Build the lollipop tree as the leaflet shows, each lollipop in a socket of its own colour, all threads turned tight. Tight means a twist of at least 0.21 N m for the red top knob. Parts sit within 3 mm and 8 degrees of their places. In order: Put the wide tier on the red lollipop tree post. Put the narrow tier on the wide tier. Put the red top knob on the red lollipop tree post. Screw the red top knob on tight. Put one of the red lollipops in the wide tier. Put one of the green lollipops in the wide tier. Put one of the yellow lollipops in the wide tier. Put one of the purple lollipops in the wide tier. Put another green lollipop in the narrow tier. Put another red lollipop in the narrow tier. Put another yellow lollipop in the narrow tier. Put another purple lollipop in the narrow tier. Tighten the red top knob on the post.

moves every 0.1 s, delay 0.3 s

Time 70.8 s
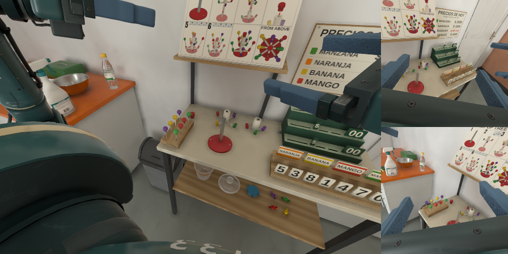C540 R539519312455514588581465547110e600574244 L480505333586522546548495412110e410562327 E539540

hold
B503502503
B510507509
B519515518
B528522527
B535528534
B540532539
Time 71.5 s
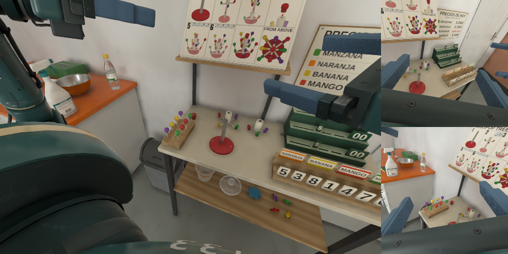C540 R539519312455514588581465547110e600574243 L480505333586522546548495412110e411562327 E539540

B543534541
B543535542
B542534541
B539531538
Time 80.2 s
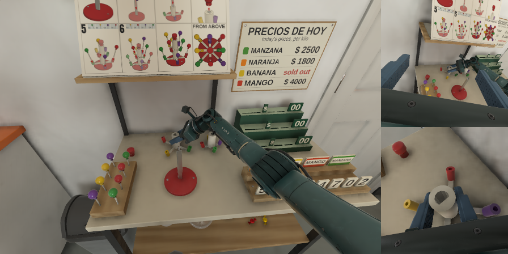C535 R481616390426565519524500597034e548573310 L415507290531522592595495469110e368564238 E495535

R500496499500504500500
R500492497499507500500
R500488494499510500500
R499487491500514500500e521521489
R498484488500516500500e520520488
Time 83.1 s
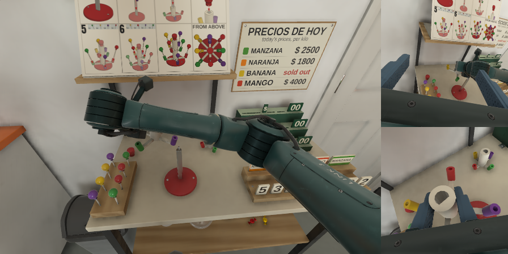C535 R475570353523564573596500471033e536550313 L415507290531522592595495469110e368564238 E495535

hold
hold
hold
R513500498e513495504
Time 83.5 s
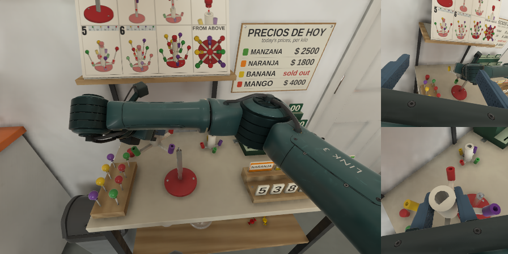C535 R476571349534564569590499457033e532539313 L415508290531522592595495469110e368565238 E495535

R525500496501501500500e523489506
R532500496e528487506
R532500496501501499500e528485504
R526501497e523483502
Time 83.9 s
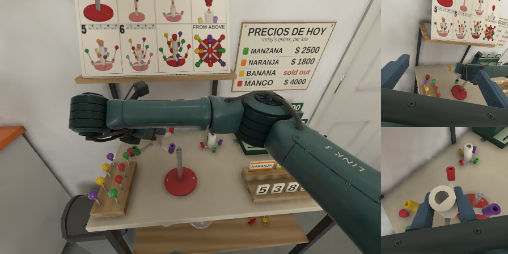C535 R478571349534564569590499457033e534538313 L415508290531522592595495469110e369565238 E495535

R518504497e517487501
R510508498e509492500
R506511499e505497500
R502511499e499496499
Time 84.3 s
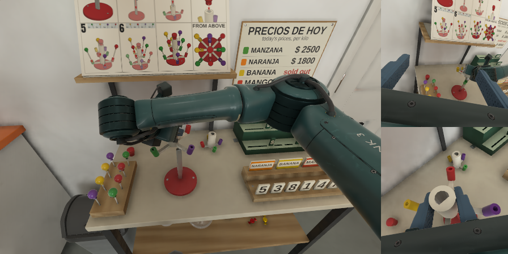C535 R491570347535563570590500456033e546530315 L415507290531522592595495469110e368564238 E495535

R500509500e498496499
R499508500e497496499
R500508500e497496499
R500505500
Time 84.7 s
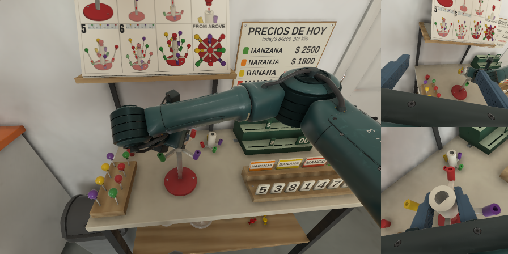C535 R494575346535563570589499455033e548528315 L415507290531522592595495469110e368564238 E495535

hold
hold
hold
R500512500e496497499
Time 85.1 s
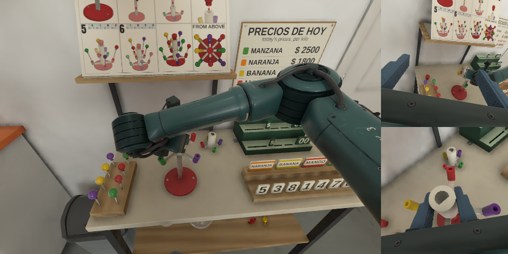C535 R494578347535563569589499455033e547527315 L415507290531522592595495469110e368564238 E495535

R500526499e492495498
R500536499e488500498
R500541500e488511500
R500544500499501501500e491522502
R500542499
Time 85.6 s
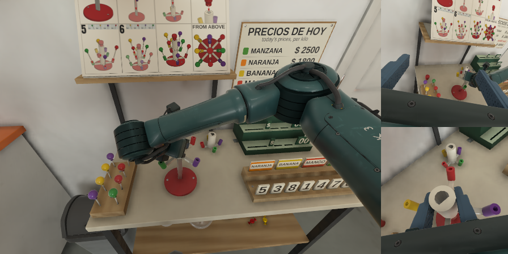C535 R494585346535562570589499455033e544526314 L415507290531522592595495469110e368564238 E495535

R500537499500500500500
R500529499
R500520499
R500513499
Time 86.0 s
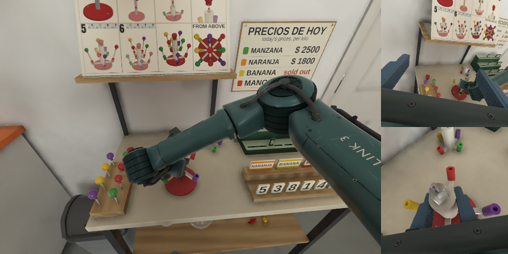C535 R494603346535563569589500455033e541535315 L415507290531522592595495469110e368564238 E495535

R500507499
hold
hold
R500500501500500500500
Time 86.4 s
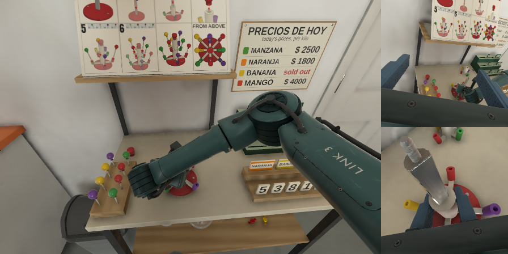C535 R494610346535562570589500455033e540539315 L415507290531522592595495469110e368564238 E495535

hold
hold
hold
R500500500500500500519 L499507509500500500460
R500499500 L496515519500500500460
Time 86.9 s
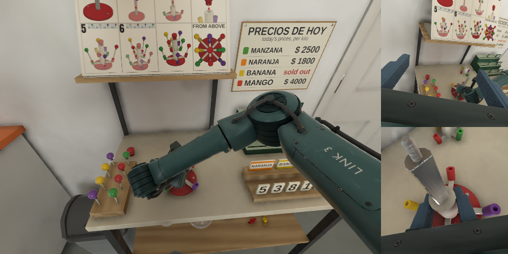C535 R494610346535562570589500455033e539539315 L415507290531522592595495469110e368564238 E495535

R499490498499500500500 L493525528497498501460
R499478498499500500512 L490533532494495503460
R504466506 L490537534493494503500
R509458516500501501500 L491539535493493503500
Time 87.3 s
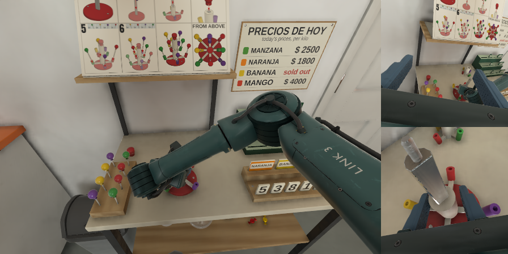C535 R494609346535563569589499455052e540538315 L413513297530524592595495470091e370570239 E495535

R516458525499501501500 L492540535492493503500
R521464531 L494540534492494503500
R526473536500501500500 L496540533493494502500
R530482538500501501500 L497541533493493502500
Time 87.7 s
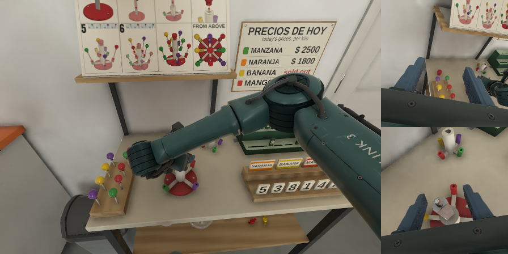C535 R497592352535564568589500454060e547528315 L409530312520536591598497480060e373576237 E495535

R532496539499501501500 L498542532492493502500
R533509539e522503500 L498541530492494502500
R530521538 L497540528493494502500
R525528536 L497536525494494501500
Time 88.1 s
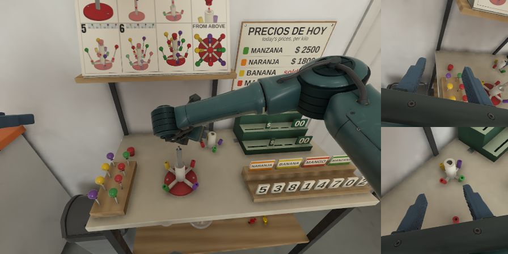C535 R510585368536565567588500453060e559524315 L408547327510546588599498489060e373576236 E495535

R520534531 L498528520495496501500
R516535527 L498519514496497501500
R510530519 L498509507
R505522512 L499503502
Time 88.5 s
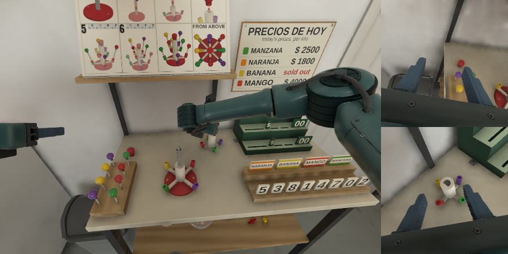C535 R522596383536565567588499453060e564531316 L407563337503555584600500497060e372575238 E495535

R502511505
R500504501
hold
hold
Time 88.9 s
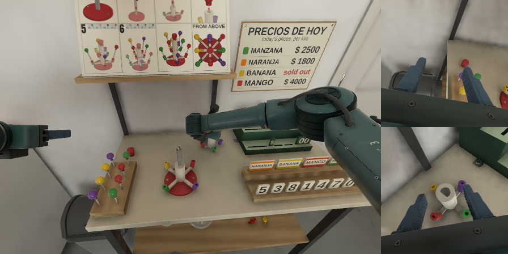C535 R525606389536565567588499453060e563538316 L407565339501556583600500499060e373575240 E495535

R503509506500501500494
R506518511501501500500
R507521511
R506516509
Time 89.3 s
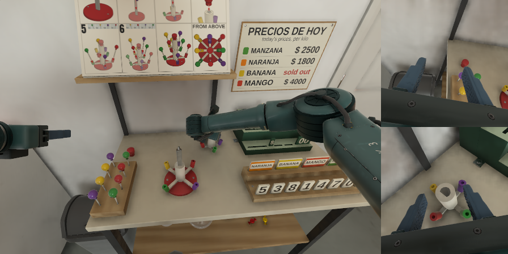C535 R525606389536565567588500453060e563538316 L407565339501556583600500498060e373575240 E495535

R503509505
R501503502
hold
R500499500500500501471
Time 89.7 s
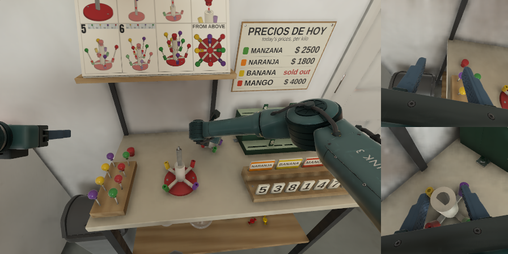C535 R528614394537564567588500452054e561544317 L407565339501556583600500498060e373575240 E495535

hold
R500500500
hold
hold
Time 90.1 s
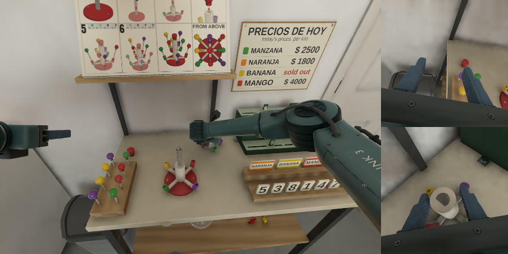C535 R528614394536565567588500453046e561544317 L407565339501556583600500498060e373575240 E495535

hold
R500500500
R499493498500497500500
R498485496500493500500
R496477491501488500500e519477498
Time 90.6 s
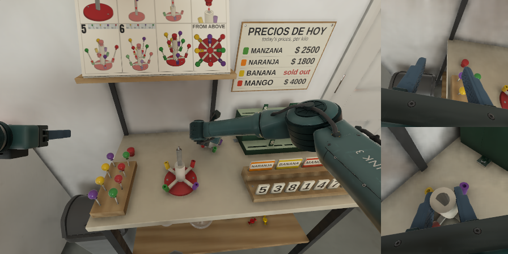C535 R528614394536565567588500453033e561544317 L407565339501556583600500498060e373575240 E495535

R494472486501484500500
R493471481500483500500 L500500500
R492471478500482500500
R491472477500482499500
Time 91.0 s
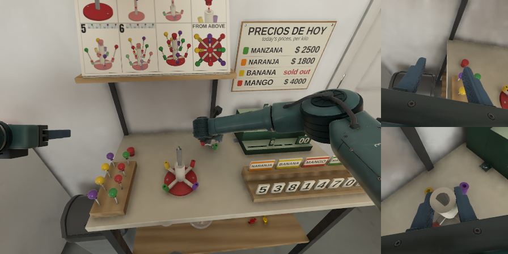C535 R526607391527564572594501465033e566538316 L407565339501556583600500498060e373575240 E495535

R491473476500482500500
R492474475500482500500e527480486
R492474475501482500500e525480485
R491475475500482500500
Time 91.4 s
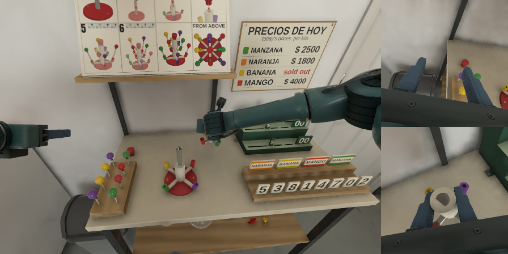C535 R522593380504564576600500494033e582526311 L407565339501556583600500498060e373575240 E495535

R491476475500482500500
R491476476500482500500
R490478476500482500500
R487479477500482500500e514486485
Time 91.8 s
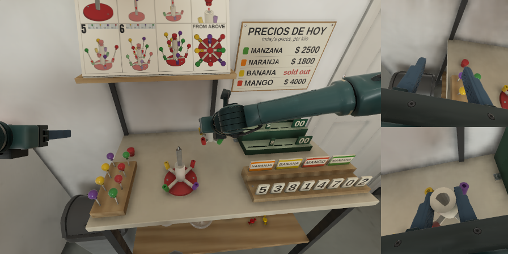C535 R519584370486564575598501518033e590520306 L407565339501556583600500498060e373575240 E495535

R486480477500482500500e510485486
R484483477500482500500e508488488
R482487477500482500500e506491491
R480491475500482500500e503492494
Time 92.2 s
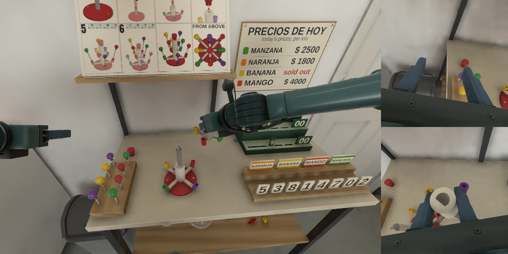C535 R513573359464564568589500546033e599513297 L407565339501556583600500498060e373575240 E495535

R480494473500482500500e501493495
R481498471500483500500e501494496
R483501471500484500500e500497498
R487502476500488500500e500497499
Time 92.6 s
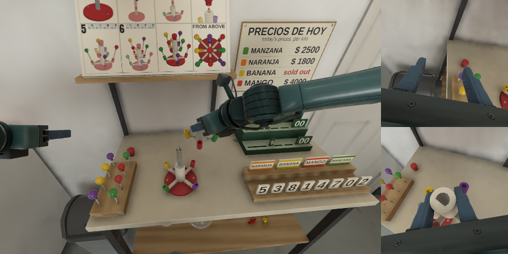C535 R505569348447564556573500568033e601510294 L407565339501556583600500498060e373575240 E495535

R492502482500492500500
R496502490
R499501497500499500500
hold
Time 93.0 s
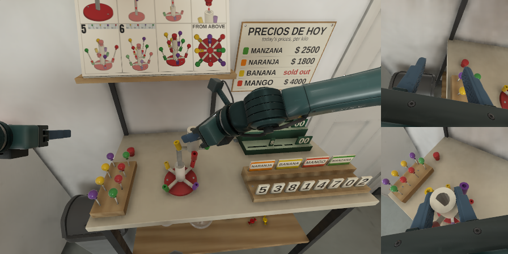C535 R499569338438564545559500581033e601508293 L407565339501556583600500498060e373575240 E495535

hold
hold
R490500508499501499500
R480500516
R478501518499500499500
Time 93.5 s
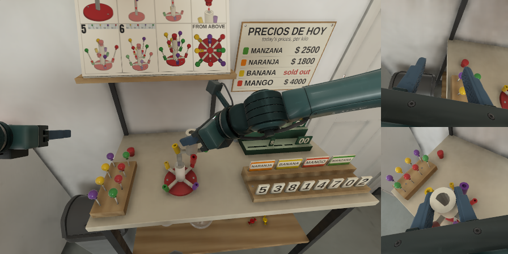C535 R498569337438564545558500581033e601509294 L407565339501556583600500498060e373575240 E495535

R483502515499500499500e479495510
R489505510
R493509506
R496511502
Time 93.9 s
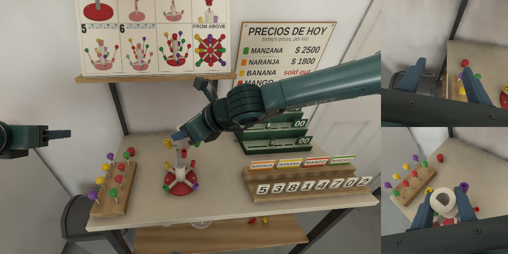C535 R491570344439566544559501581033e591507299 L407565339501556583600500499060e373575240 E495535

R499511500
R500510500
R501509500
hold
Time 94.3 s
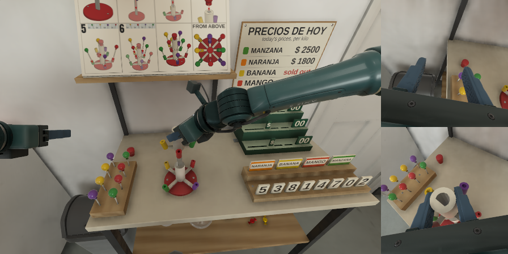C535 R488574345439566544559501581033e589509301 L407565339501556583600500498060e373575240 E495535

hold
hold
R500513501
R500527501500501500500e500521509
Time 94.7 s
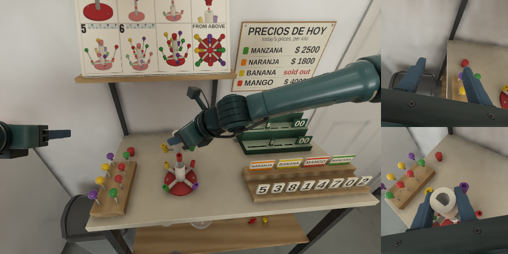C535 R489577345439566544559501581033e589512303 L407565339501556583600500498060e373575240 E495535

R500533501e501526510
R500530501e500526509
R500522501e501521506
R500515501e501513503
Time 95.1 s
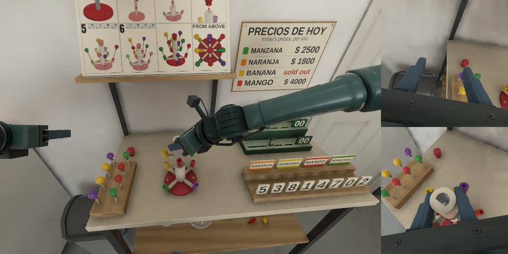C535 R489584345440566544560501580033e589516305 L407565339501556583600500498060e373575240 E495535

R500508501e501505501
Re499502501
hold
R501502501500500500500
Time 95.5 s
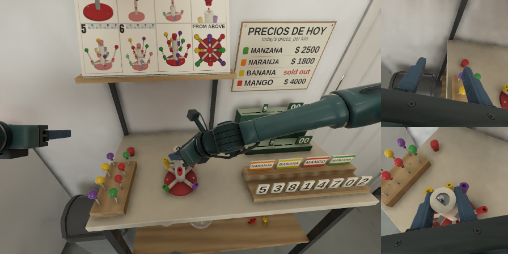C535 R489592345439566545560501580033e589525308 L407565339501556583600500498060e373575240 E495535

hold
hold
R500500500500500500500
hold
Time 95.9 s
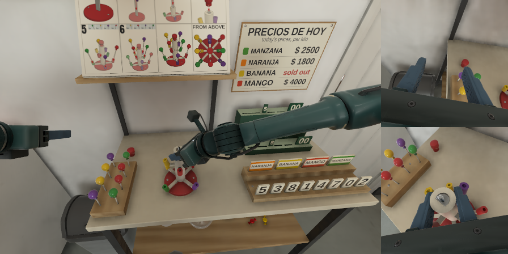C535 R489593345439566545560500580033e589526308 L407565339501556583600500498060e373575240 E495535

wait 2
R500500500500500500519 L504506508498499500494
L508513517495498500500
L510522522490497499500
R501499500 L511529523485495499500
R506492496500502500500 L514533522483495500500
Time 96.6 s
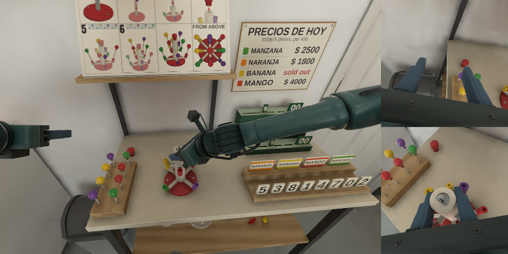C535 R489593345439566545560500580037e590526308 L408567342500558582600500499054e374575245 E495535

R512483492500503500500 L516535520483495499500
R519473485500505500500e518482485 L517536518483494499500
R525470480500506500500e524479479 L518536517483494499500
R532477484500507500500 L520535516483495498500
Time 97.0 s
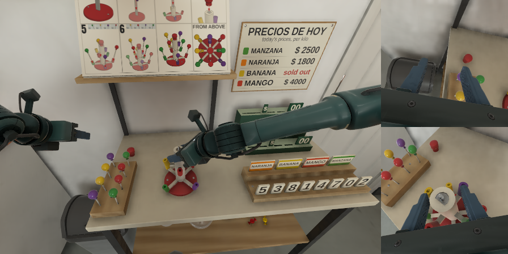C535 R490591344440566546561500580052e591525307 L412578350497572569600500505054e380578258 E495535

R537489493500508500500 L521535516484495497500e526501530
R538503510500509500500 L522533517484494497500e525494530
R537513523500509500500 L522530518483494497500
R539520524500508500500 L521525522483495496500
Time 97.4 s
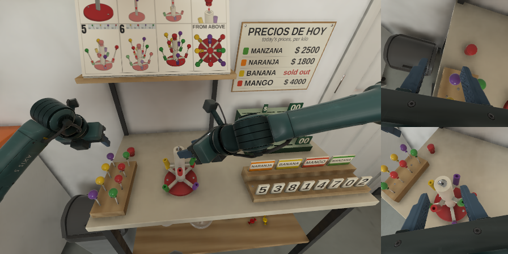C535 R502579337445565552568500573052e604519296 L422595359494589545599500514054e394581277 E495535

R542522517501507500500 L521520524484495496500
R541520508501506500500 L518512524486495497500
R538517503500506500500 L513506522487495497500
R531513500500505500500e519519477 L507503518490496497500
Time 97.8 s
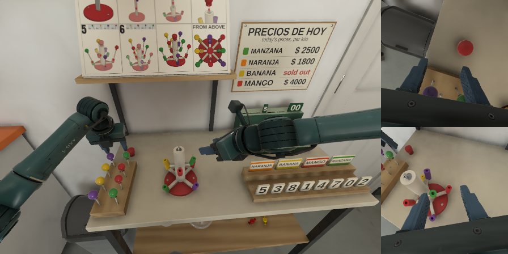C535 R517584344451565558576500565052e612524291 L430607366495597524598500522054e404578287 E495535

R523509500500504500500e515518481 L503502511493497497500
R513505500 L501502505496498498500
hold
R500500500 L499500500500500500500
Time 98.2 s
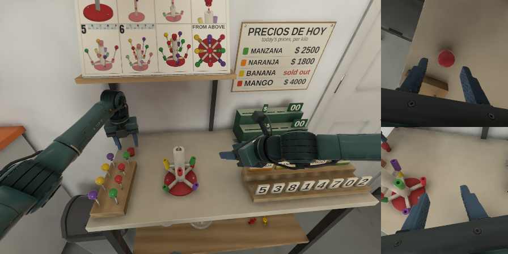C535 R534592346456565562582500558052e623534279 L436610376499600502596500529054e423565302 E495535

hold
L500501500500500500494
L500512500
R500500500 L499524499
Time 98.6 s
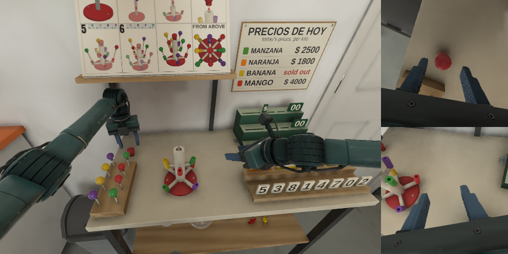C535 R536593346457565563582500557052e623535278 L436610376501600500595500530054e425564302 E495535

L499529498500500501500
L500525498
L500515499
L500505500
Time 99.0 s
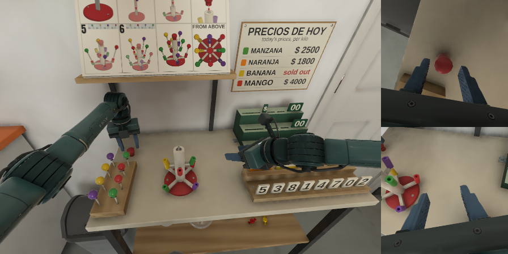C535 R536593346457565563582500557052e623535278 L436617376500600500595500530048e425567302 E495535

hold
L500500500500500500477
hold
hold
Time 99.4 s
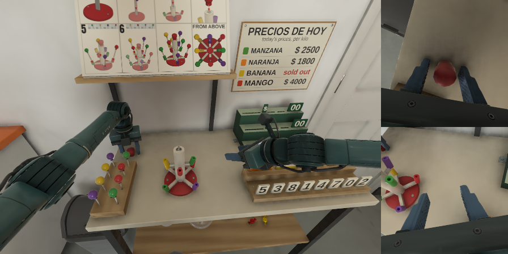C535 R536593346457565563582500557052e623535278 L436623376500600500595500530048e426568301 E495535

hold
hold
L505495497500496500500
L512489492500491500494
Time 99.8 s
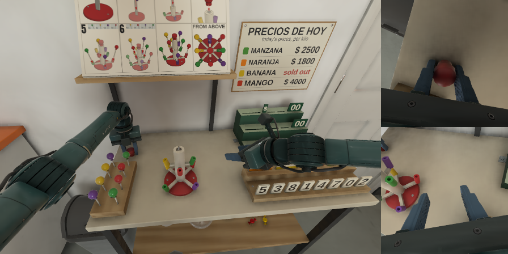C535 R536593346457565563582500557052e623535278 L436623376500600500595500530031e426568301 E495535

L522484484500486500500
L531482476500483500500
L535481470500481500500e487510491
L535481467499481500500e484501494
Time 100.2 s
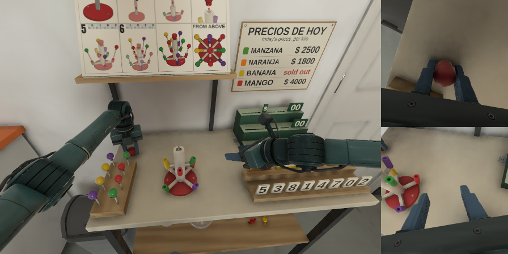C535 R536593346457565563582500557052e623535278 L439620374500600500593500536031e424570300 E495535

L534480465499481499500e484495497
L533479464499480499500e486491499
L530476464499480500500e488486502
L527473465498480500500e490481504
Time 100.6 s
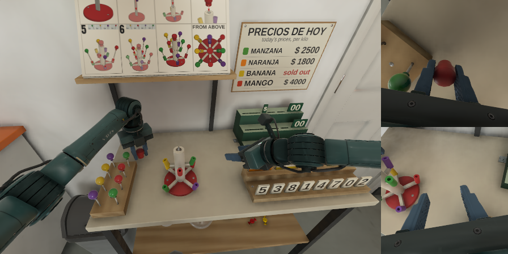C535 R536593346457565563582500557052e623535278 L453612363499600501581500559030e419574297 E495535

L524470468498480500500e492475506
L521466471499480500500e494469508
L520463478499481500500e498464510
L519461485499481499500e502458511
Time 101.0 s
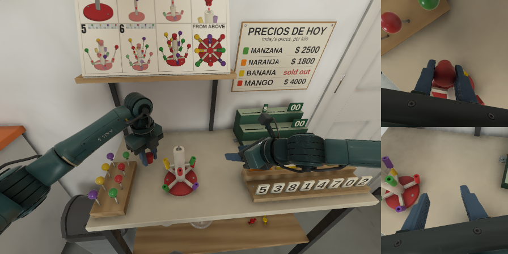C535 R536593346457565563582500557052e623535278 L467601346499600501557500582030e413566298 E495535

L521462496499480500500e509456511
L523465505500480500500e517458511
Re500500500 L528475512500481500500e524463510
L530486514500482500500e527469508
